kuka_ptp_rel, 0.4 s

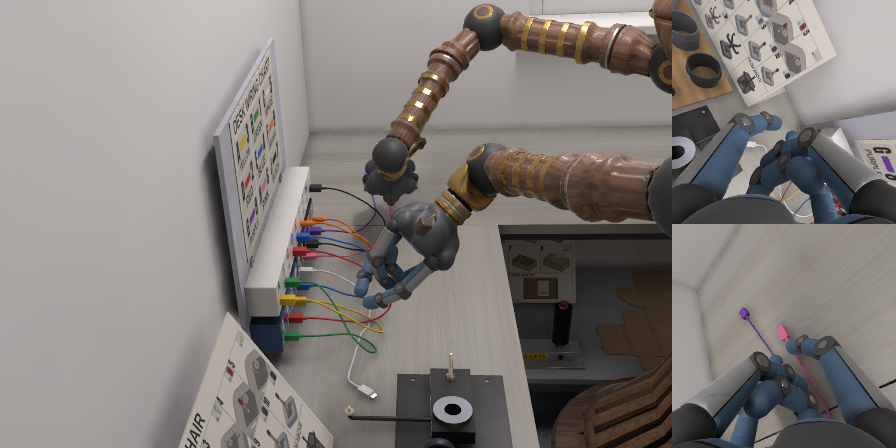R joints 29 97 -119 95 70 -100 -30, 720 -330 52, 10 -72 -68, -9 68 -73, 0, tips 0 27 137, 18 0 178, 0 -26 93, -17 0 179. L joints 71 108 -98 136 45 -79 -74, 672 412 244, 68 38 -63, 55 31 77, 0, tips 0 -27 137, 17 0 179, 0 26 93, -17 0 179. Torso joints 189. Base. Camera 508 1443 962, 17 -85 -49, -98 -17 -6

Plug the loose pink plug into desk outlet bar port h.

R: PTP_REL {A1 0.45, A2 -2.18, A3 -1.30, A4 -3.06, A5 -1.07, A6 0.52, A7 0.24}
